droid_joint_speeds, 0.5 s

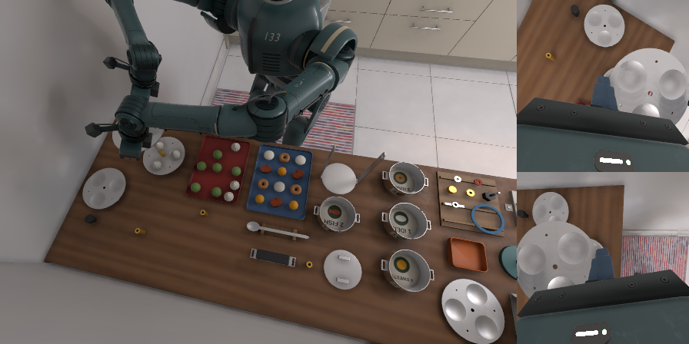R joints 121 32 -112 107 -93 92 115, 488 -190 225, 34 -36 -87, -72 -70 1, 0. L joints 105 6 -98 62 -81 62 12, 616 -60 228, 37 -33 -87, -70 -72 -2, 0. Torso joints 343. Base. Camera 568 455 833, -24 -29 -93, -67 74 -6

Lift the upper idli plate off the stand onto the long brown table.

[0.05, -0.03, 0.05, -0.07, 0.05, 0.04, -0.08, 1.00, 0.05, 0.00, 0.04, -0.06, 0.04, 0.08, -0.04, 1.00, 0.000, 0.000, 0.000, 0.000]
